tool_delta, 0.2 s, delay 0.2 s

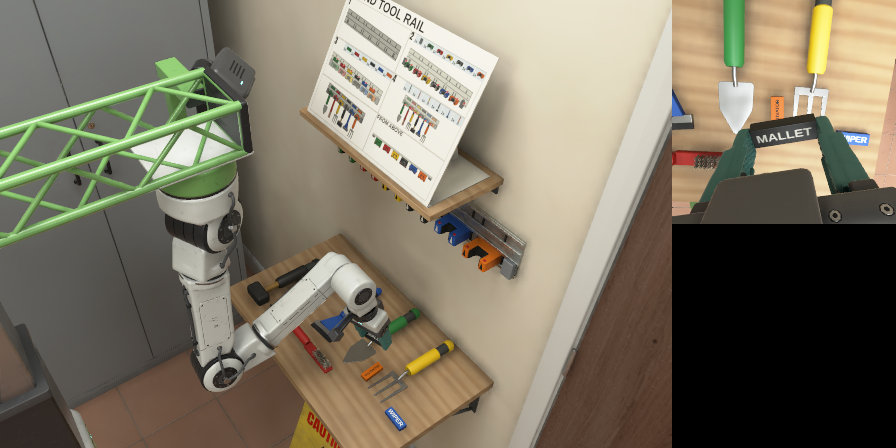R 93 1221 928, 25 96 13, 76 -11 -64, 59. Base. Camera 1375, 0 68 74, 100 0 0

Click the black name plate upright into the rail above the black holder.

R563499442493534508491 B500500500
